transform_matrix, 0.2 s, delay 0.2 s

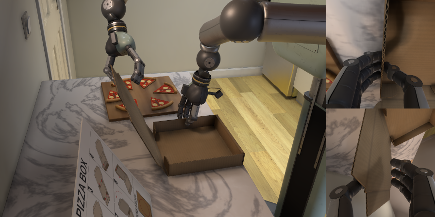R 621 -121 226, 2 67 -74, -89 36 29, 39, tips 0 -28 145, 23 28 147, 0 28 146, -23 28 146. L 411 -126 35, 25 -3 -97, 15 99 1, 0, tips 0 11 144, 23 -5 146, 0 -4 146, -23 -4 145. Base. Camera 821 768 667, -29 -81 -51, -94 33 1
right matrix: -0.460 -0.888 0.024 0.621 -0.655 0.357 0.667 -0.121 -0.600 0.291 -0.745 0.226; gripper: 0.039; thumb: 0.000 -0.028 0.145; index: 0.023 0.028 0.147; middle: 0.000 0.028 0.146; ring: -0.023 0.028 0.146
left matrix: -0.956 0.149 0.252 0.411 0.145 0.989 -0.032 -0.126 -0.254 0.006 -0.967 0.035; gripper: 0.000; thumb: 0.000 0.011 0.144; index: 0.023 -0.005 0.146; middle: 0.000 -0.004 0.146; ring: -0.023 -0.004 0.145
base: 0.000 0.000 0.000

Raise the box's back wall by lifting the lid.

right matrix: -0.088 -0.961 0.261 0.691 -0.906 0.186 0.380 -0.111 -0.414 -0.203 -0.887 0.215; gripper: 0.040; thumb: 0.000 -0.029 0.145; middle: 0.000 0.029 0.147
left matrix: -0.956 0.150 0.254 0.411 0.147 0.989 -0.031 -0.126 -0.256 0.008 -0.967 0.034; thumb: 0.000 -0.001 0.138; index: 0.023 0.003 0.142; middle: 0.000 0.003 0.143; ring: -0.023 0.000 0.144
